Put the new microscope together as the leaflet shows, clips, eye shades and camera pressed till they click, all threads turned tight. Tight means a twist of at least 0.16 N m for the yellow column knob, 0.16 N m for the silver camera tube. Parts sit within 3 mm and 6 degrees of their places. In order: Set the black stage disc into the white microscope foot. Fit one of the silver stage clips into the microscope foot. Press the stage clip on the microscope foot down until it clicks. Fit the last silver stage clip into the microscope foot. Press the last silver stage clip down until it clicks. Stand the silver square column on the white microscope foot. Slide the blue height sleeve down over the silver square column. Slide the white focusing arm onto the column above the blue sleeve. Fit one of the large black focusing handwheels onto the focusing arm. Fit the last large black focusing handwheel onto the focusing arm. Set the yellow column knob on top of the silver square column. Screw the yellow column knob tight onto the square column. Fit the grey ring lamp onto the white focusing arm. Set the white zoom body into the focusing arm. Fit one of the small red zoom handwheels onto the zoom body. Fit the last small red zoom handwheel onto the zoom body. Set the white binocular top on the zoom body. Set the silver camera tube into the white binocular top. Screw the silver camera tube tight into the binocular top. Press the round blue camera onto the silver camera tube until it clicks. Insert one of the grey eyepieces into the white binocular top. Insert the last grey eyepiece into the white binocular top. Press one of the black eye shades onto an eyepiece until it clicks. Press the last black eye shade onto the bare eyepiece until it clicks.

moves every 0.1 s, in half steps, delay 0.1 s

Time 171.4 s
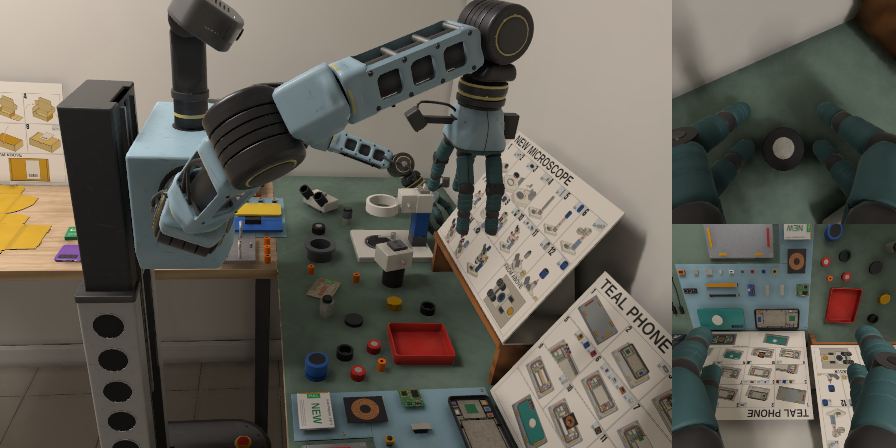C527 R549575421500600500487500599112t519434631i519566631m481566631r481434631e482550399 L593675597565571473461500408053t519534631i519465631m481466631r481534631e483613607

Li500510500r500489500
Li500509500m500509500r500491500
hold
Lm500507500r500493499
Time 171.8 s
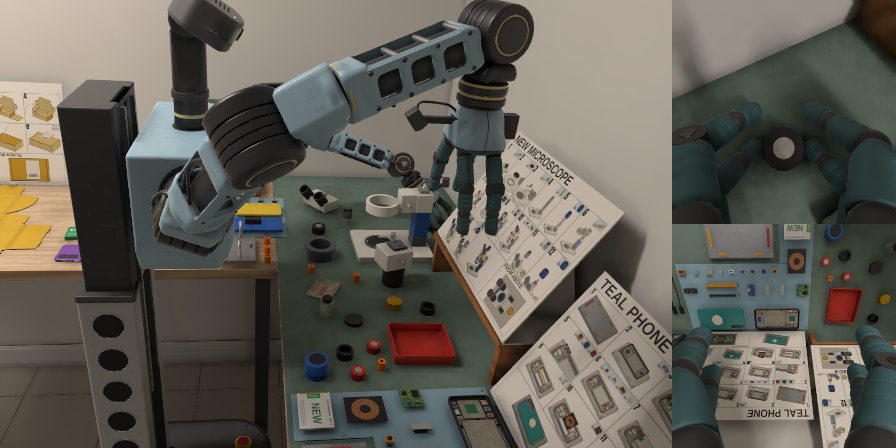C527 R549575421500600500487500599112t519434631i519566631m481566631r481434631e482550399 L593675597565571473461500408031t519522631i519475631m481475631r481525631e483613607

Lm500510499r500490499
Lm500512498r500487498
Lm500514497r500486497
Lm500515496r500485496
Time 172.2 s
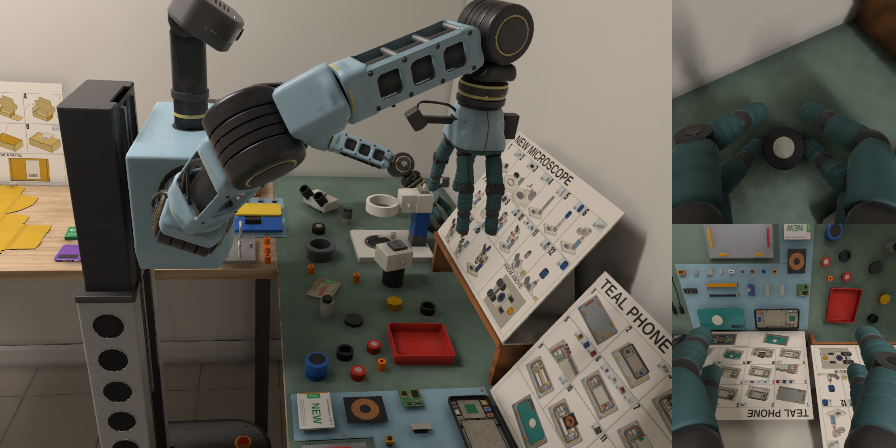C527 R549575421500600500487500599112t519434631i519566631m481566631r481434631e482550399 L593674597565571473461500408026t519521631i519479631m481476632r481524632e483613607

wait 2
L499478499e504484501
L499456499
L500432500
L497420500
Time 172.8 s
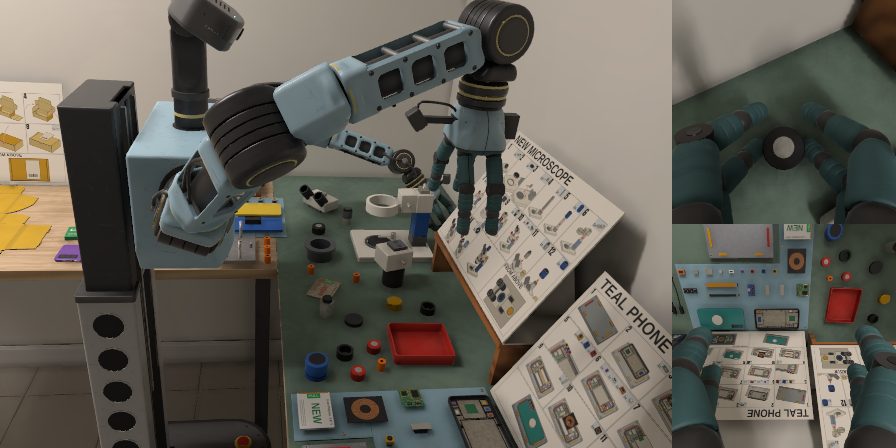C527 R550575421500600500487500599112t519434631i519566631m481566631r481434631e482550399 L593671597566570473462500408026t519521631i519479631m481476632r481524632e483611607

L497418500
L497426500
L499448499
L497470500
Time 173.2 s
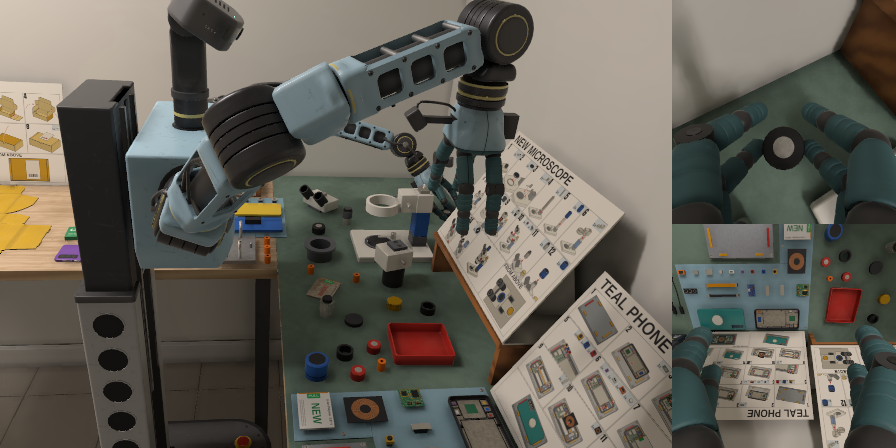C527 R549575421500600500487500599112t519434631i519566631m481566631r481434631e482550399 L593659597566571473462500408026t519521631i519479631m481476632r481524632e481605610

hold
hold
hold
hold
R497496500 L499496499
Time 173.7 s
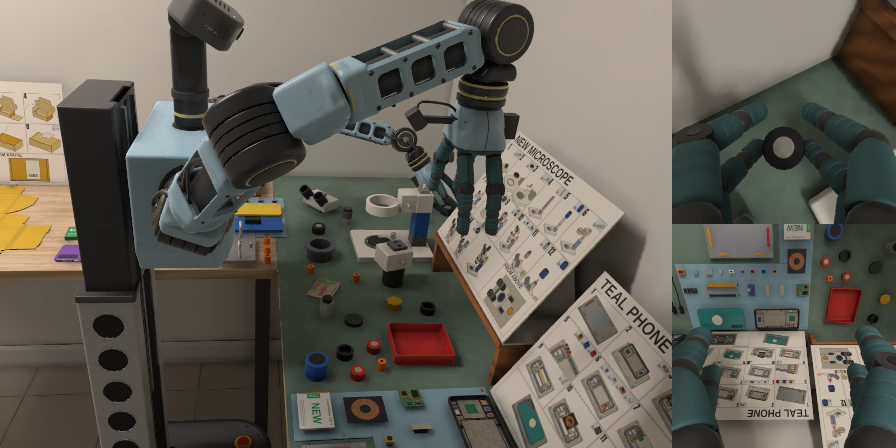C527 R549575421500600500487500599112t519434631i519566631m481566631r481434631e482550399 L593656597565571473461500408026t519521631i519479631m481476632r481524632e481603610

R497486500e503486503 L499486499e503486497
R497470500e503470503 L499468499e503470497
R496450499e503454503 L497450500e503452497
R496436499e504444507 L496434499e501444499
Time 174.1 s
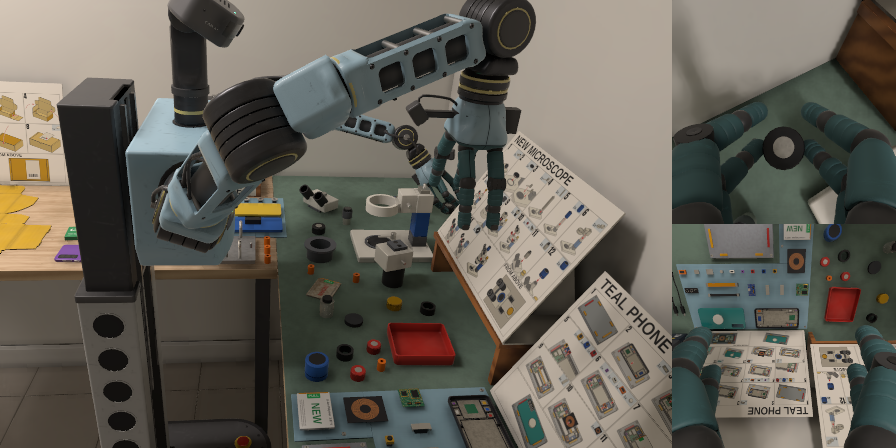C527 R550572421500600500488500599112t519434631i519566631m481566631r481434631e482548399 L593654597565571473461500408026t519521631i519479631m481476632r481524632e481602610

R496432499e506442509 L496432499e501442499
R497438500e506444506 L497436500e501444499
R497444500e506444503 L497442500e503446497
R499444499e504444501 L497442500e503444497
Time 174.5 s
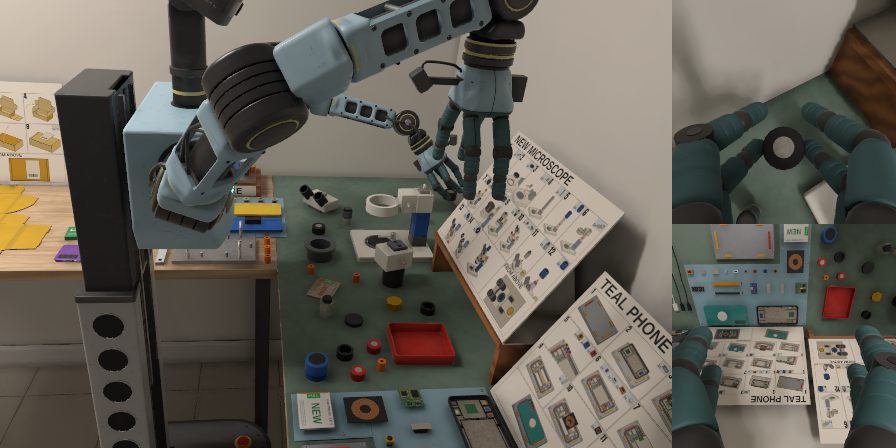C527 R549562421500600500487500599112t519434631i519566631m481566631r481434631e482539400 L593643597566571473461500408026t519521631i519479631m481476632r481524632e481592611

R499442499e503442503 L499442499e503444497
R497442500e503442503 L497442500e503444497
R497442500e503442503 L497442500e503444497
R497446500e503444500 L497446500e504446496
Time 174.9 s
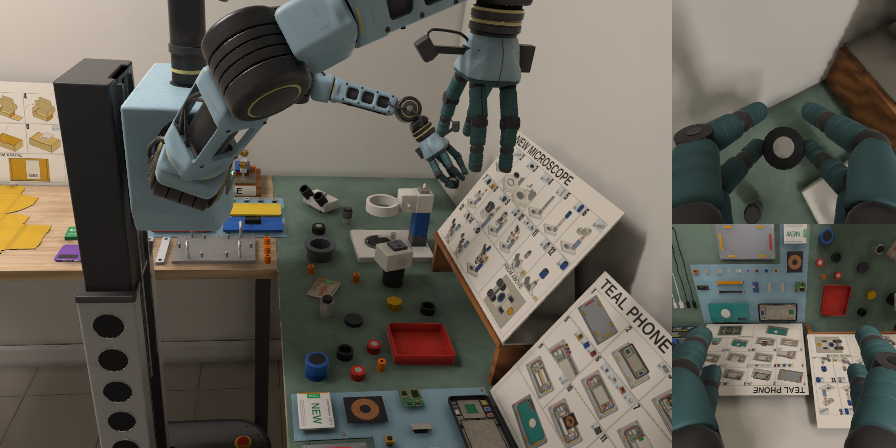C527 R549553421500600500487500599112t519434631i519566631m481566631r481434631e482530400 L593634597565571473461500408026t519521631i519479631m481476632r481524632e481583611

R497458500e501450496 L497456500e504452496
R496474499e501466496 Le504468496
hold
hold
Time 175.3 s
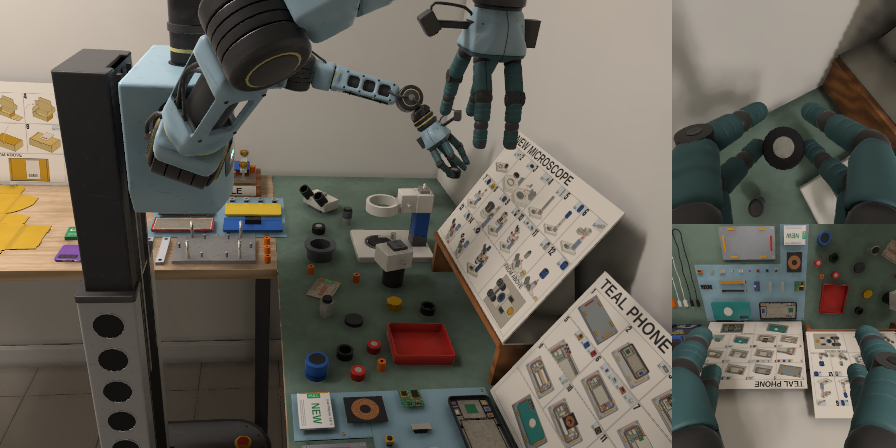C527 R549547421500600500487500599112t519434631i519566631m481566631r481434631e482522399 L593628597565571473461500408026t519521631i519479631m481476632r481524632e481575610

hold
hold
R497498500 L486496474513500496500
L474496447527500493500
L463498416550500491500
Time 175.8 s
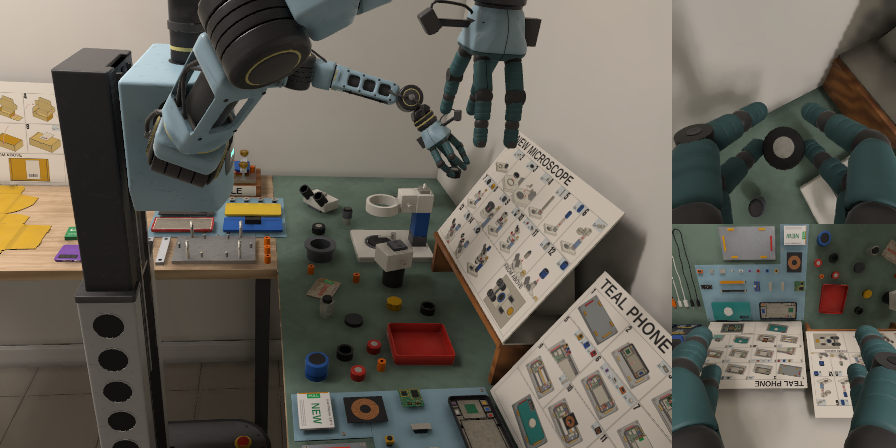C527 R549547421500600500487500599112t519434631i519566631m481566631r481434631e482522399 L593628596566571474462502408026t519521631i519479631m481476632r481524632e481574611

L456498395568500489500
L459498387582502489500
L463496388591500489500
L467494395593498492500
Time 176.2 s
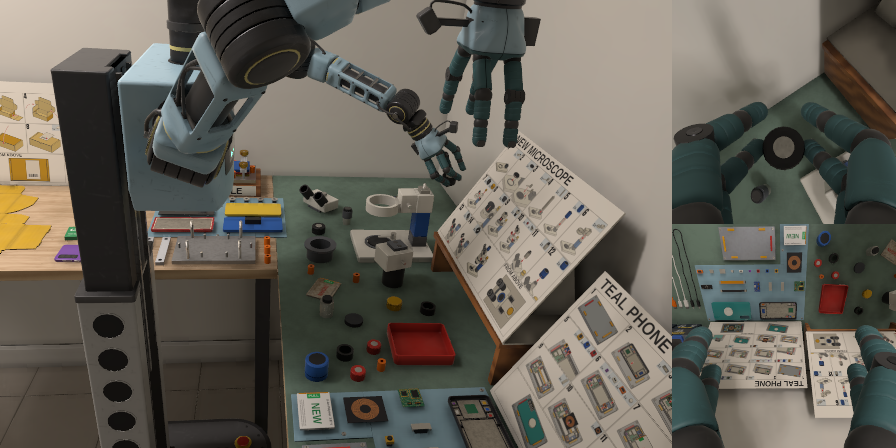C527 R549546421500600500488500599112t519434631i519566631m481566631r481434631e482522399 L586629580569573502461538416026t519521631i519479631m481476632r481524632e483565609

L464496401595496499500
L457500408593494506500
L446510413595492514500
L430520423593490521500
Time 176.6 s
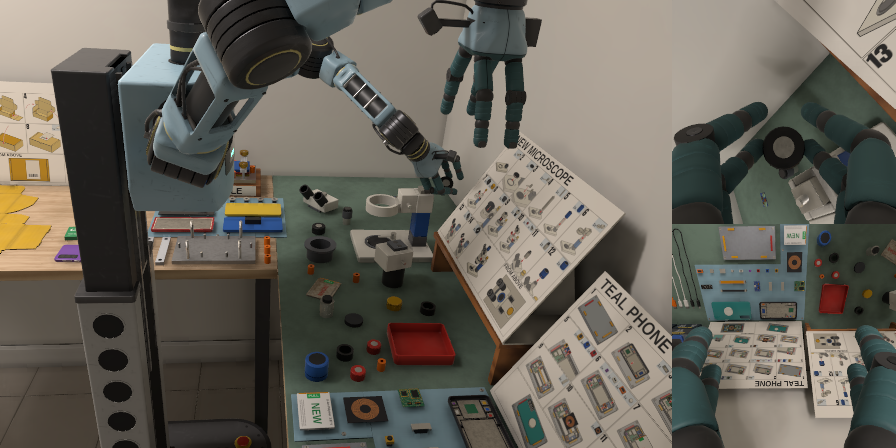C527 R549547421500600500487500599112t519434631i519566631m481566631r481434631e482522399 L581629567569565533462571440026t519521631i519479631m481476632r481524632e493563598

L416532434592488528500
L410546451583486530500
L410558468570484529500
L432564485548488520500
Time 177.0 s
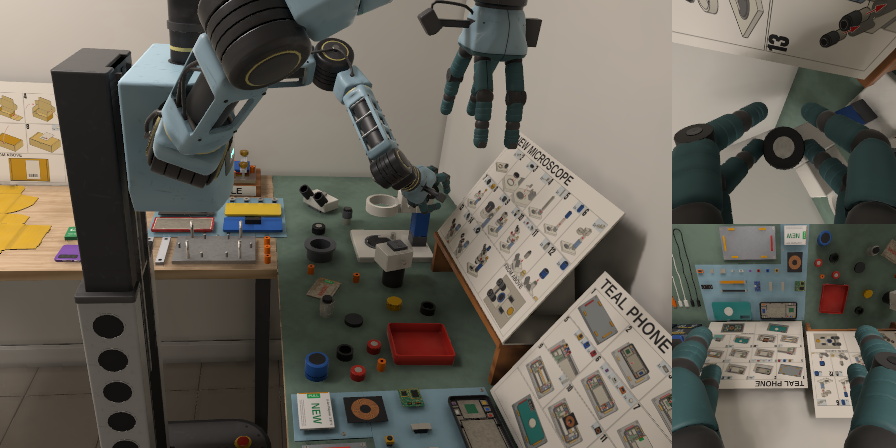C527 R549547420500600500487500599112t519434631i519566631m481566631r481434631e482522399 L570633557559548565454586478026t519521631i519479631m481476632r481524632e504565577

L459564501527492513500
L483556508
L494546511
hold
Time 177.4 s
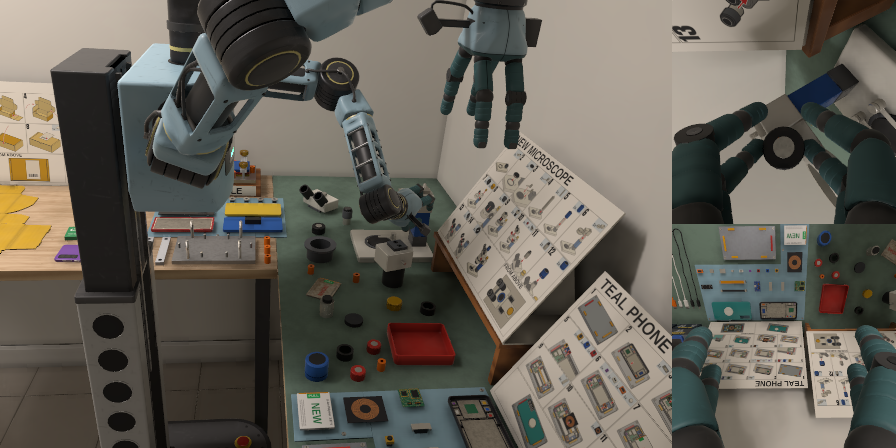C527 R549547420500600501487499599112t519434631i519566631m481566631r481434631e482522399 L562643555552538577447585494026t519521631i519479631m481476632r481524632e507574567

L499514504500500500500
hold
hold
hold
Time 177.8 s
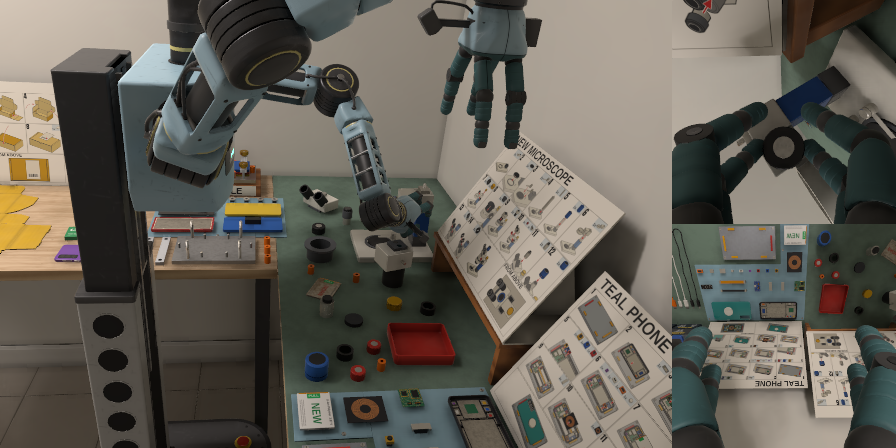C527 R549547420500600501487499599112t519434631i519566631m481566631r481434631e482522399 L562647556551538577447584494026t519521631i519479631m481476632r481524632e506576566

hold
hold
L499498504
L497500506
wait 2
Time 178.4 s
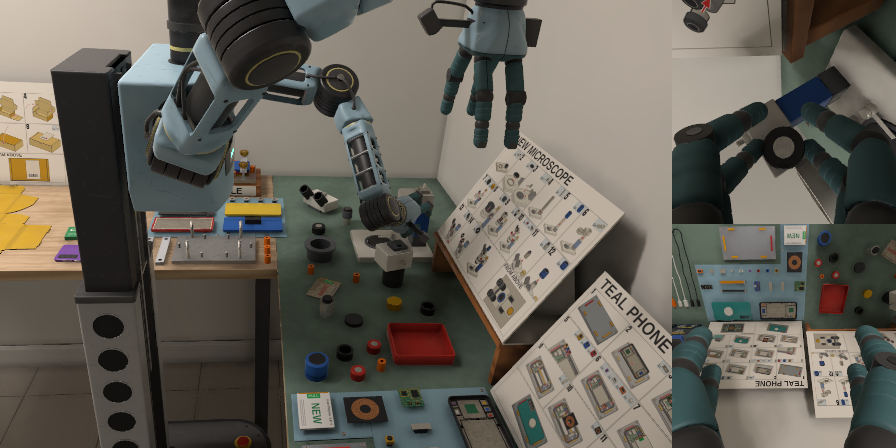C527 R549547420500600501487499599112t519434631i519566631m481566631r481434631e482522399 L562647556551538577447584494026t519521631i519479631m481476632r481524632e506576566

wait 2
L499498504
L497498508
L496498513497500500500
L496498516
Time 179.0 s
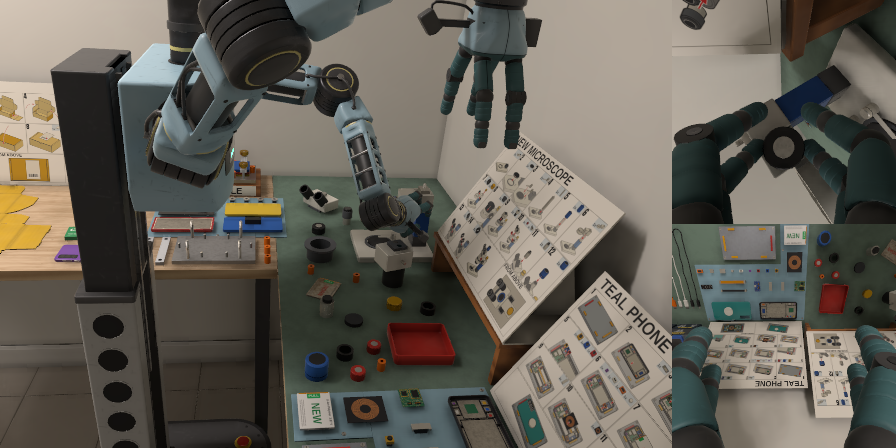C527 R549547420500600501487499599112t519434631i519566631m481566631r481434631e482522399 L562647557551538577447584494026t519521631i519479631m481476632r481524632e506576566

L497498514
L497498514
L496498513
L496500513
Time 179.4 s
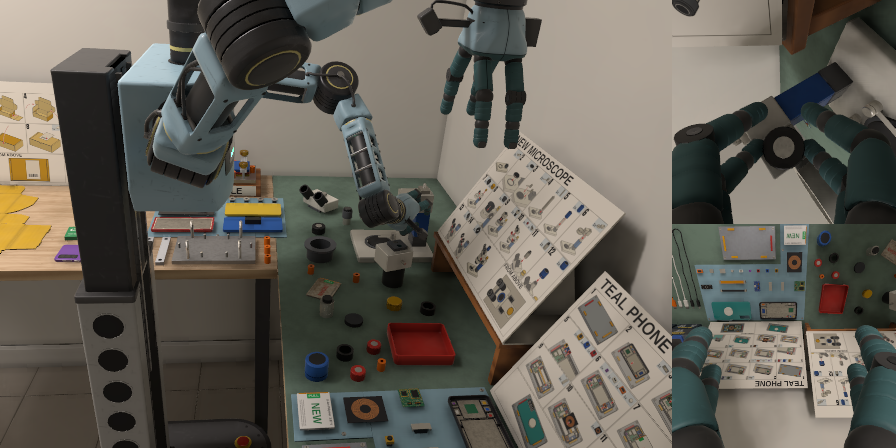C527 R549547420500600501487499599112t519434631i519566631m481566631r481434631e482522399 L562647559551539577446584493026t519521631i519479631m481476632r481524632e506575568

L497500514
L497500514
L497498514
L496498513
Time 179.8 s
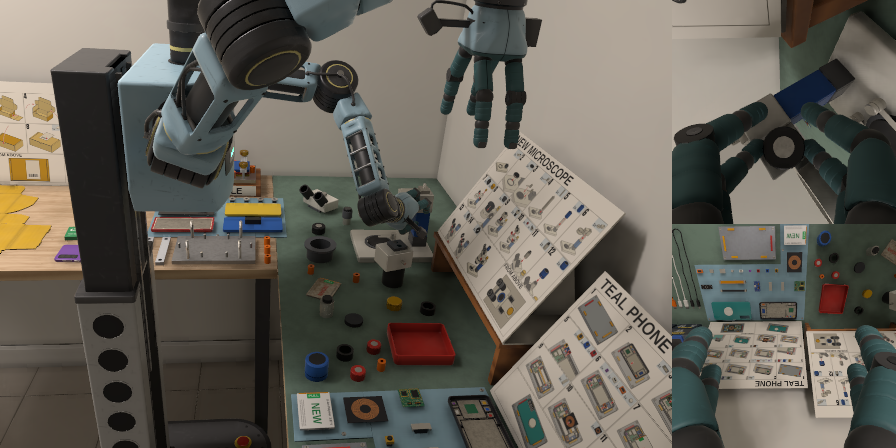C527 R549547420500600501487499599112t519434631i519566631m481566631r481434631e482522399 L561647561551539577447584493026t519521631i519479631m481476632r481524632e506575570

L497498511
L497498511
L497498511
L496498513
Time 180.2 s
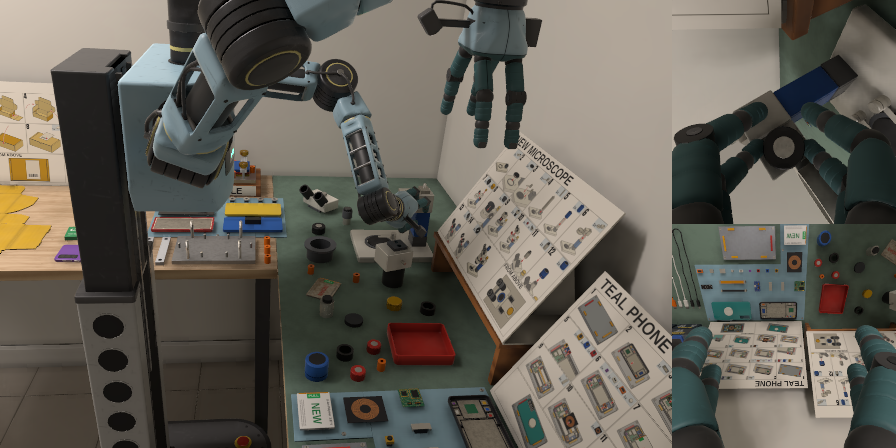C527 R549547420500600501487499599112t519434631i519566631m481566631r481434631e482522399 L561647562551539577447584493026t519521631i519479631m481476632r481524632e506574571

L496500513
hold
hold
hold
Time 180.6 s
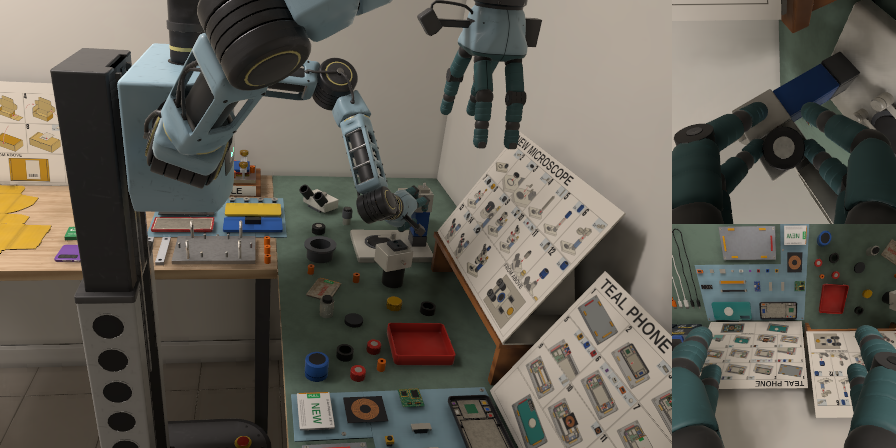C527 R549547420500600501488499599112t519434631i519566631m481566631r481434631e482522399 L561647564551539577447584493026t519521631i519479631m481476632r481523632e506574572

hold
Lm500502499r500498499
Lm500501500r500499500
L499500504t500501500i500499500m500499500r500501500
Lt500504500i500496500m500497500r500503500
Lt500506500i500494500m500495500r500505500
Lt500510500i500490500m500491499r500510499
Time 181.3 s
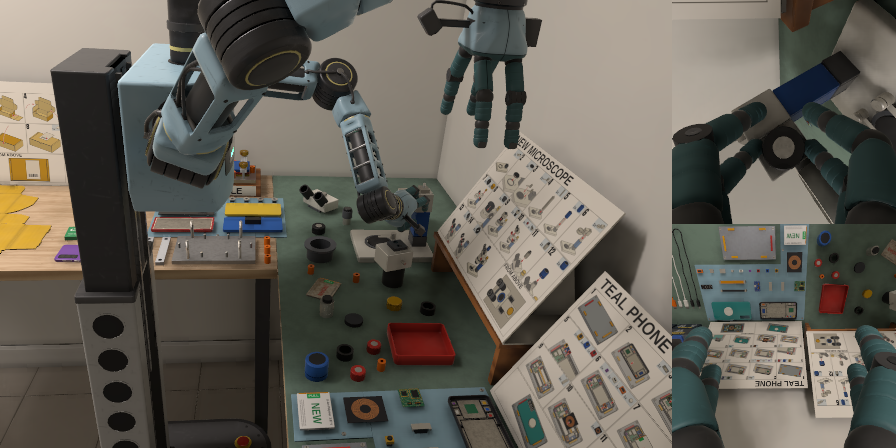C527 R549547420500600501487499599112t519434631i519566631m481566631r481434631e482522399 L561647564551539577447584493030t519523631i519477631m481474632r481526632e505574572

Lt500507500m500491499r500507499
Lm500492498r500503499
Lm500494499
Lm500499500
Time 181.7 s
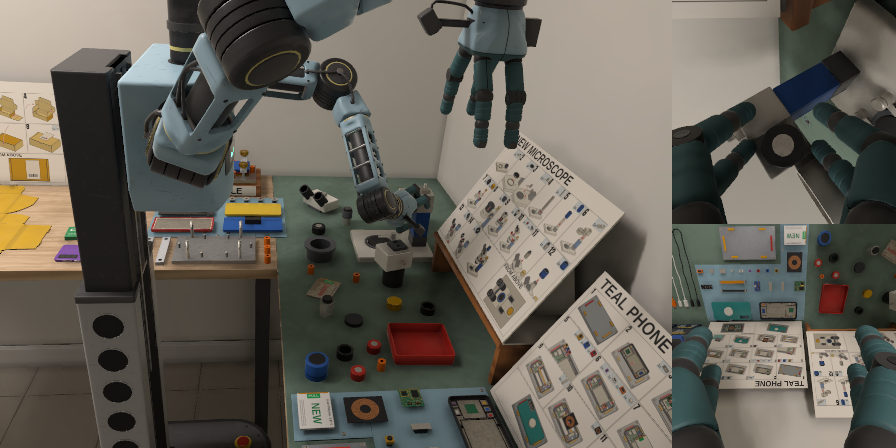C527 R549547420500600501487499599112t519434631i519566631m481566631r481434631e482522399 L561647564551539577447584493046t519531631i519469631m481466631r481533631e505574572

Lm500502500
hold
Lm500503500
Lm500503500
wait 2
L486490483t500503500i500497500m500498500r500502500
L471480467499498499500
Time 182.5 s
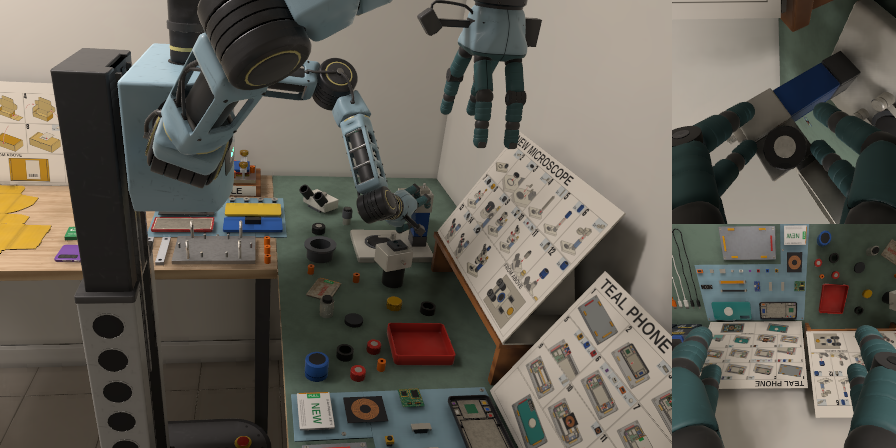C527 R549547420500600501487499599112t519434631i519566631m481566631r481434631e482522399 L561647564551539577447584493046t519531631i519469631m481468631r481532631e506574572

L451472459492492491500t500503500
L435472466485482484500
L421476485471468473500r500501500
L412482505461454463500
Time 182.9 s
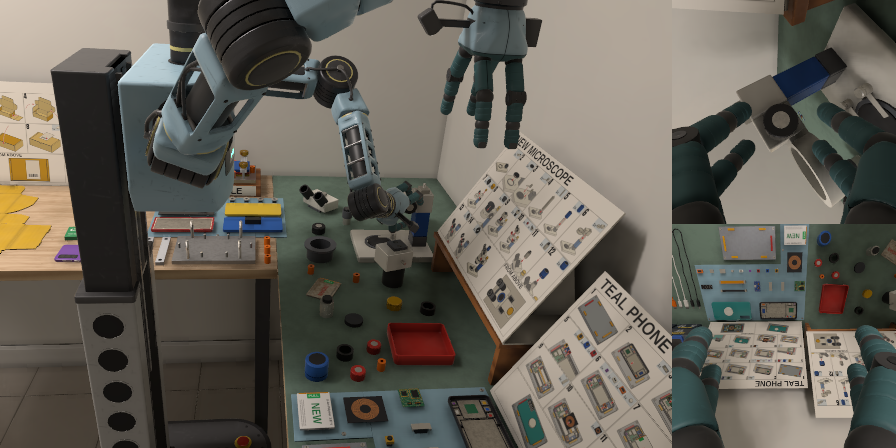C527 R549547420500600501487499599112t519434631i519566631m481566631r481434631e482522399 L554643558549541577451586486052t519534631i519466631m481466631r481534631e506573571

L412486519455444454500e490494541
L416488526454438450500e491482534
L423490525457434447500e494472525
L428490523459430447500e493464518
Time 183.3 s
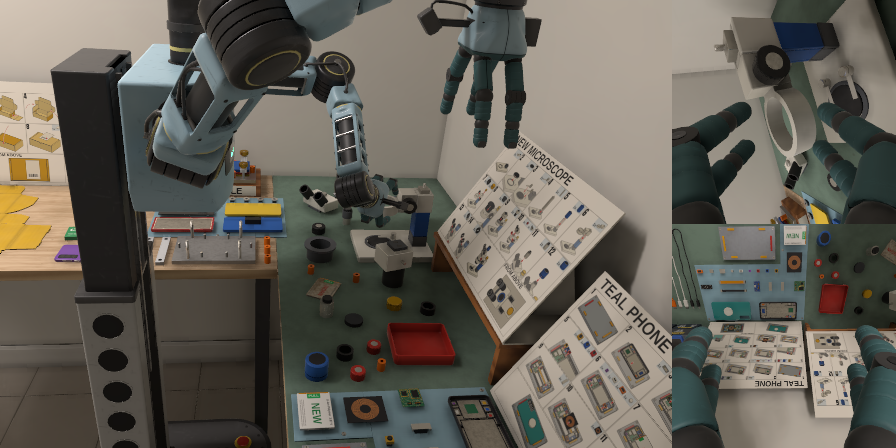C527 R549547421500600501487499599112t519434631i519566631m481566631r481434631e482522399 L540641560538549579482587455052t519534631i519466631m481466631r481534631e504572578

L429492522464428449500e494466514
L432492522466426449500e493466515
L433496523469426449500e490480524
L436500526472424449500e487482532
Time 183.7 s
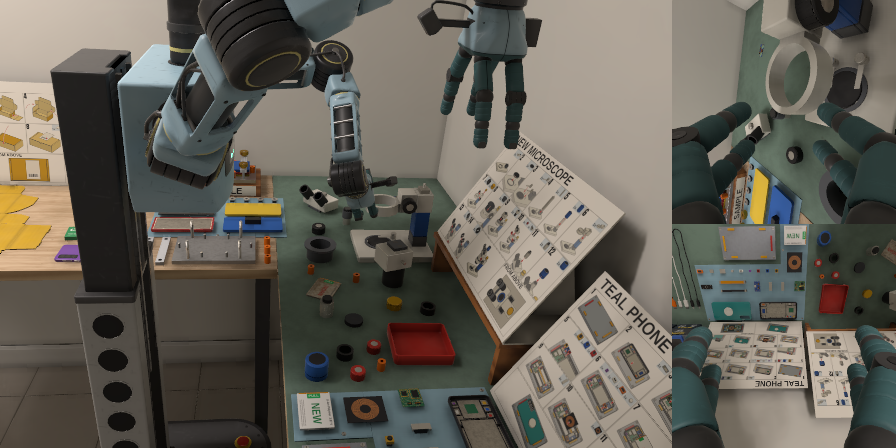C527 R549547420500600501488499599112t519434631i519566631m481566631r481434631e482522399 L529640563523556579526575439052t519534631i519466631m481466631r481534631e503566581

L438506531475424449500e486488531
L439512532478422449500e483498537
L445520535482420450500e481508541
L449528536485418450500e477524548
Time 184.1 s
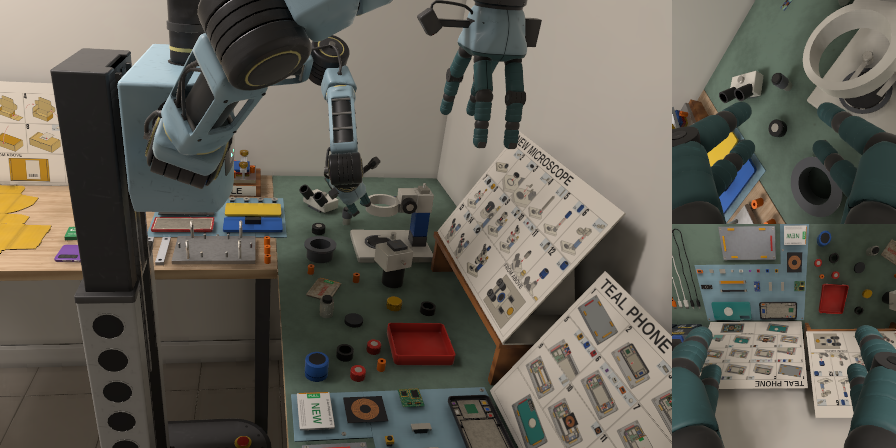C527 R549547420500600501488499599112t519434631i519566631m481566631r481434631e482522399 L519641567508563577568553450052t519534631i519466631m481466631r481534631e501564586

L456538541489418452500e477528545
L461546544493418453500
L470554546498418455500
L474562548500420455500
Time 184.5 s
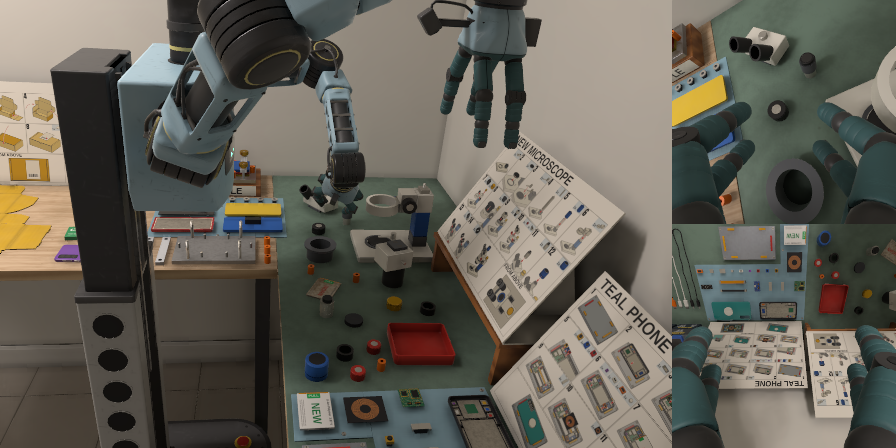C527 R549547420500600501487499599112t519434631i519566631m481566631r481434631e482521399 L512647573491568573595528485052t519534631i519466631m481466631r481534631e497567593

L476570552503422458500
L475574555505426462500
L477568554504444470500e470544532
L480558548503464480500
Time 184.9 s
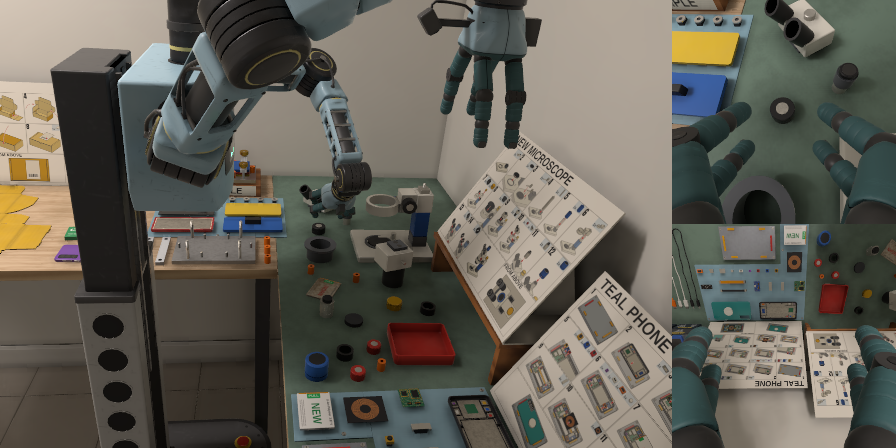C527 R549547420500600501487499599112t519434631i519566631m481566631r481434631e482521399 L508659581476570567596506528052t519534631i519466631m481466631r481534631e493574599

L486536534501482490500
hold
L496506507
hold
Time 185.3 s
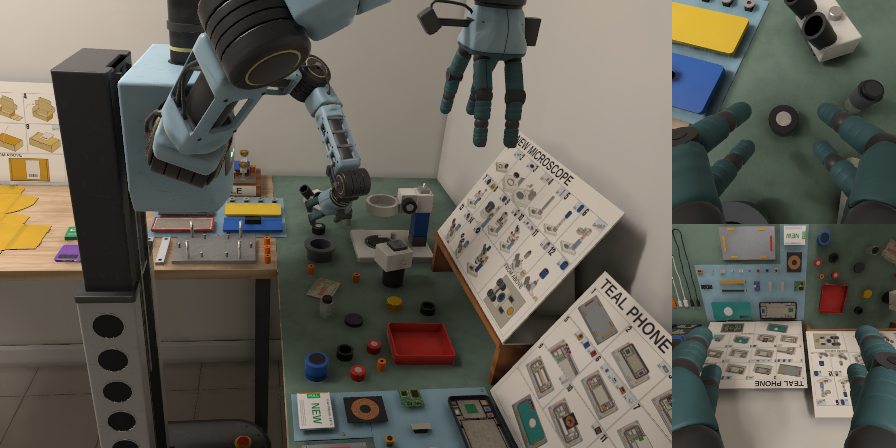C527 R549546421500600500487500599112t519434631i519566631m481566631r481434631e482522399 L506664586473571565592500539052t519534631i519466631m481466631r481534631e489579602

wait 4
L499500499
hold
hold
hold
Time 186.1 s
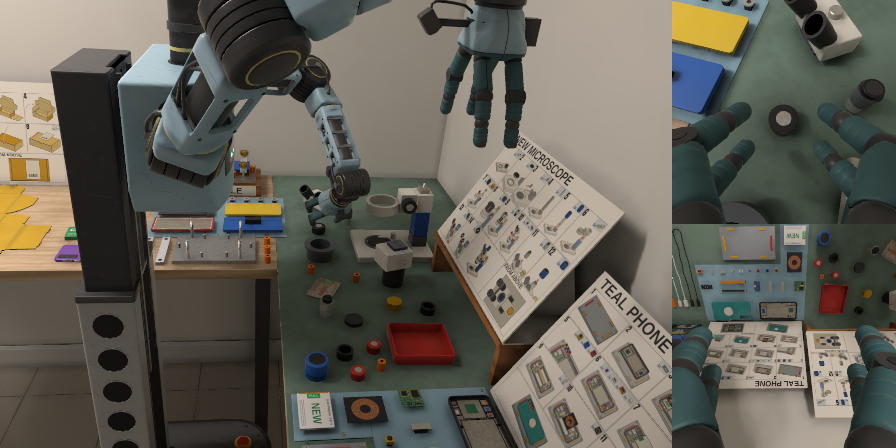C527 R549546421500600500487500599112t519434631i519566631m481566631r481434631e482522399 L506665586473571565592500538052t519534631i519466631m481466631r481534631e489579602

L493514513
L486528525
L481538535
L483538537
